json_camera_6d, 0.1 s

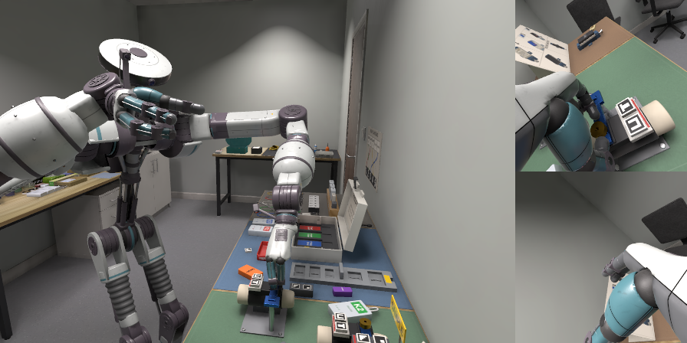R -137 -103 596, 97 21 -11, -18 34 -92, 119, tips 21 -14 152, 30 130 154, 6 130 155. L 53 324 941, 0 97 23, 14 -23 96, 19, tips 24 -30 133, 25 -86 135, 9 -54 93. Base. Camera 626, 0 -97 -22
{"right": {"position": [-0.137, -0.103, 0.596], "rotation": [0.157, -0.916, -0.369, -0.179, 0.341, -0.923], "gripper": 0.119, "thumb": [0.021, -0.014, 0.152], "index": [0.030, 0.130, 0.154], "middle": [0.006, 0.130, 0.155]}, "left": {"position": [0.053, 0.324, 0.941], "rotation": [-0.990, -0.036, 0.140, 0.144, -0.226, 0.963], "gripper": 0.019, "thumb": [0.024, -0.030, 0.133], "index": [0.025, -0.086, 0.135], "middle": [0.009, -0.054, 0.093]}, "base": [0.000, 0.000, 0.000]}

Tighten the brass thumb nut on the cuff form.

{"right": {"position": [-0.136, -0.104, 0.596], "rotation": [0.156, -0.916, -0.368, -0.179, 0.340, -0.923], "gripper": 0.119, "thumb": [0.021, -0.014, 0.152], "index": [0.030, 0.130, 0.154], "middle": [0.006, 0.130, 0.155]}, "left": {"position": [0.054, 0.323, 0.942], "rotation": [-0.997, 0.014, -0.073, -0.074, -0.225, 0.971], "gripper": 0.019, "thumb": [0.024, -0.030, 0.133], "index": [0.025, -0.086, 0.135], "middle": [0.009, -0.054, 0.092]}, "base": [0.000, 0.000, 0.000]}
